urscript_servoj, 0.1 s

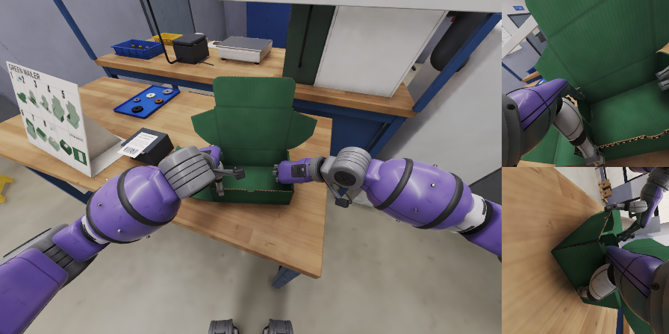R joints 71 55 -63 115 57 -40 -46, 507 -117 28, 58 -4 -81, 1 100 -4, 8, tips 16 36 124, 21 58 124, 4 58 124, -12 58 122. L joints 62 34 -51 130 10 -97 68, 479 91 83, 15 -7 -99, -98 -15 -14, 96, tips 15 19 120, 21 -104 125, 4 -113 121, -12 -103 122. Torso joints 401. Base. Head 0 50. Camera 172 0 477, 64 0 -77, 0 -100 0
servoj([1.2336, 0.9547, -1.0993, 2.0033, 0.9926, -0.7049, -0.8103]) # right
rq_move(234) # right
set_thumb([0.016, 0.036, 0.124]) # right
set_index([0.021, 0.058, 0.124]) # right
set_middle([0.004, 0.058, 0.124]) # right
set_ring([-0.012, 0.058, 0.122]) # right
servoj([1.0873, 0.5937, -0.8852, 2.2704, 0.1746, -1.7016, 1.1878]) # left
rq_move(0) # left
set_thumb([0.015, 0.019, 0.120]) # left
set_index([0.021, -0.104, 0.125]) # left
set_middle([0.004, -0.113, 0.121]) # left
set_ring([-0.012, -0.103, 0.122]) # left
set_torso([0.401])
set_base([0.000, 0.000, 0.0000])
set_head([-0.0002, 0.8726])

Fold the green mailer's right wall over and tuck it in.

servoj([1.2327, 0.9565, -1.1016, 1.9975, 1.0069, -0.6901, -0.8292]) # right
rq_move(255) # right
set_thumb([0.018, 0.065, 0.110]) # right
set_index([0.020, 0.047, 0.119]) # right
set_middle([0.005, 0.053, 0.121]) # right
servoj([1.0864, 0.5913, -0.8800, 2.2538, 0.1981, -1.6958, 1.1833]) # left
set_thumb([0.015, 0.017, 0.120]) # left
set_index([0.021, -0.106, 0.124]) # left
set_middle([0.004, -0.110, 0.123]) # left
set_base([0.000, 0.000, -0.0003])
